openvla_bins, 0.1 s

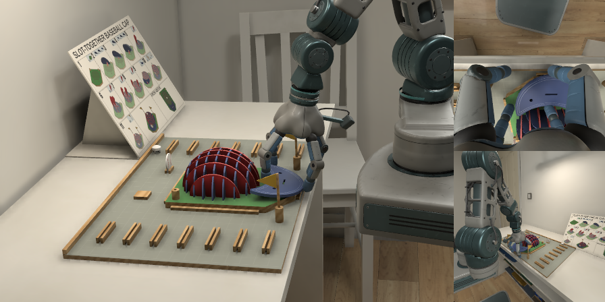R 133 45 1601, -14 92 37, -83 10 -55, 100, tips 0 -59 158, 60 0 157, 0 60 158, -60 0 157. Base. Camera 1426, -5 -93 -36

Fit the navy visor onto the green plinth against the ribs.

128 128 128 128 128 128 171 128 126 128 130 128 128 128 131 128 126 128 128 128 128 128
